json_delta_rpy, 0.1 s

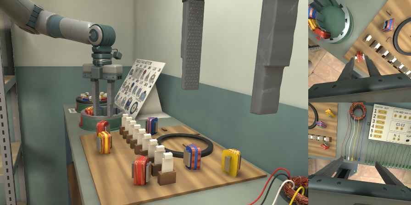R 466 -234 286, 0 0 -100, 0 -100 0, 128. L 439 378 107, 0 0 -100, 74 -67 0, 44. Base. Camera 286 -477 331, 36 91 -21, 93 -37 3

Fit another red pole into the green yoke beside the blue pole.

{"left": {"position": {"x": -0.7, "y": -0.9, "z": -7.5}}}
